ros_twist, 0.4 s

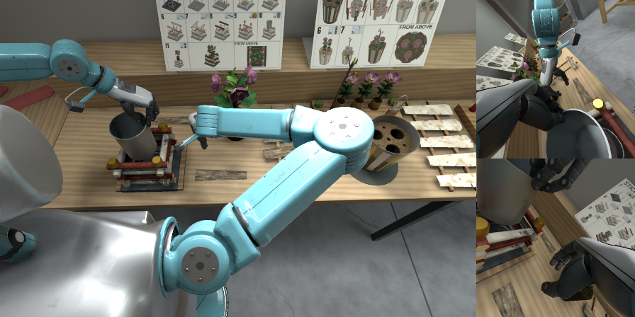R 438 -190 154, 0 1 -100, 94 35 0, 36, tips 16 21 124, 24 72 125, 6 72 125. L 437 -49 249, -3 5 -100, -17 98 5, 0, tips 16 -40 124, 21 -51 126, 5 -51 125. Base. Camera -13 -296 787, 51 -1 -86, -3 -100 -1

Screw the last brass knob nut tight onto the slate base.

right_twist: {linear: {x: 0.000, y: 0.000, z: 0.000}, angular: {x: 0.00, y: 0.00, z: 0.00}}
right_gripper: {position: 0.036}
right_thumb: {thumb_x: 0.000, thumb_y: 0.000, thumb_z: 0.000}
right_index: {index_x: 0.000, index_y: 0.000, index_z: 0.000}
right_middle: {middle_x: 0.000, middle_y: 0.000, middle_z: 0.000}
left_twist: {linear: {x: 0.000, y: 0.000, z: -0.153}, angular: {x: 0.00, y: 0.00, z: 0.00}}
left_gripper: {position: 0.000}
left_thumb: {thumb_x: 0.000, thumb_y: 0.000, thumb_z: 0.000}
left_index: {index_x: 0.000, index_y: 0.000, index_z: 0.000}
left_middle: {middle_x: 0.000, middle_y: 0.000, middle_z: 0.000}
cmd_vel: {linear: {x: 0.000, y: 0.000}, angular: {z: 0.000}}
